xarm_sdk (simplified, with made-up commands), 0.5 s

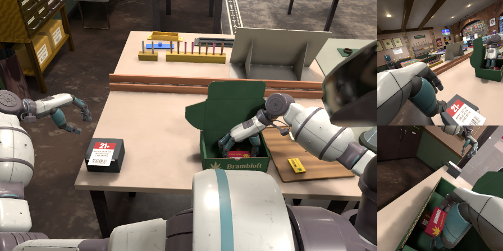R 731 47 815, 2 0 -100, -6 100 0, 87, tips 21 5 153, 30 112 154, 6 112 155. L 692 613 975, 15 -45 -88, -85 39 -34, 32, tips 21 -32 153, 30 -84 155, 6 -84 154. Base. Camera -138 244 1686, 76 0 -65, 2 -100 3
right.set_servo_cartesian([731.3, 47.2, 815.2, -180.0, 1.0, -176.4])
right.set_gripper_position(621)
right.move_thumb(21.3, 4.9, 153.3)
right.move_index(29.9, 112.0, 154.3)
right.move_middle(5.7, 112.5, 154.6)
left.set_servo_cartesian([692.1, 612.8, 974.7, -158.7, -19.2, -121.8])
left.set_gripper_position(226)
left.move_thumb(21.3, -32.2, 152.9)
left.move_index(29.7, -83.9, 154.6)
left.move_middle(6.0, -84.5, 154.1)
base.move(0.0, 0.0, 0.0)

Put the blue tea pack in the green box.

right.set_servo_cartesian([732.0, 46.3, 868.1, -180.0, 1.0, -176.9])
right.set_gripper_position(648)
right.move_thumb(21.3, 2.8, 153.2)
right.move_index(29.9, 113.3, 154.3)
right.move_middle(5.7, 113.6, 154.6)
left.set_servo_cartesian([692.2, 612.5, 975.2, -158.7, -19.2, -121.8])
left.move_thumb(21.5, -31.6, 152.7)
left.move_index(29.7, -83.6, 154.1)
left.move_middle(6.0, -84.8, 154.0)
base.move(0.0, -0.1, 0.0)
